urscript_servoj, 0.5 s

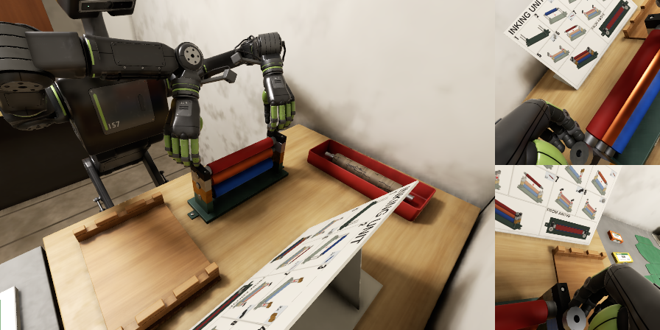R joints 123 0 -99 92 -86 103 -54, 430 40 982, 0 1 -100, 77 -64 -1, 19, tips 10 31 123, 21 66 125, 4 65 125, -13 61 121, -27 63 109. L joints 140 76 -119 115 100 -68 14, 430 308 987, -1 0 -100, -91 42 1, 36, tips 15 -21 125, 21 -72 125, 4 -72 125, -13 -73 122, -27 -75 109. Torso joints 285. Base. Camera 867 -193 1321, -59 55 -60, 67 74 3
servoj([2.1506, -0.0061, -1.7347, 1.6031, -1.5041, 1.7936, -0.9480]) # right
rq_move(203) # right
set_thumb([0.010, 0.031, 0.123]) # right
set_index([0.021, 0.066, 0.125]) # right
set_middle([0.004, 0.065, 0.125]) # right
set_ring([-0.013, 0.061, 0.121]) # right
set_little([-0.027, 0.063, 0.109]) # right
servoj([2.4474, 1.3252, -2.0732, 2.0035, 1.7521, -1.1878, 0.2406]) # left
rq_move(158) # left
set_thumb([0.015, -0.021, 0.125]) # left
set_index([0.021, -0.072, 0.125]) # left
set_middle([0.004, -0.072, 0.125]) # left
set_ring([-0.013, -0.073, 0.122]) # left
set_little([-0.027, -0.075, 0.109]) # left
set_torso([0.285])
set_base([0.000, 0.000, 0.0000])

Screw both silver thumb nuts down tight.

servoj([2.1188, -0.1526, -1.7857, 1.2989, -1.2988, 2.0158, -0.5658]) # right
rq_move(249) # right
set_thumb([0.025, 0.080, 0.092]) # right
set_index([0.020, 0.035, 0.112]) # right
set_middle([0.004, 0.048, 0.117]) # right
set_ring([-0.013, 0.060, 0.121]) # right
set_little([-0.027, 0.062, 0.109]) # right
servoj([2.4520, 1.3203, -2.0701, 2.0049, 1.7545, -1.1924, 0.2465]) # left
set_ring([-0.012, -0.072, 0.122]) # left
set_torso([0.283])
set_base([0.000, 0.000, 0.0003])
